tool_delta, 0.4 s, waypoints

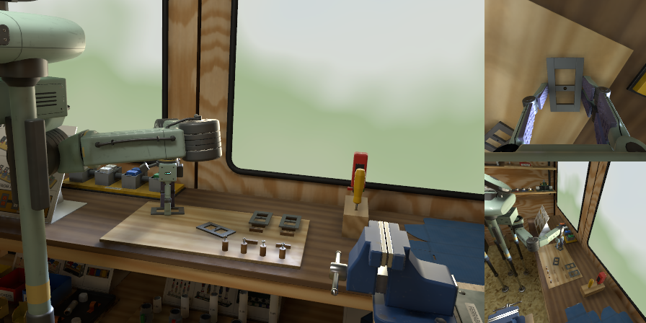R -213 501 1384, 0 100 0, -16 0 99, 57. Base. Camera 529, 1 24 97, 100 -4 0

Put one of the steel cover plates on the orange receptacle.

R500500449500500500491 B500500500
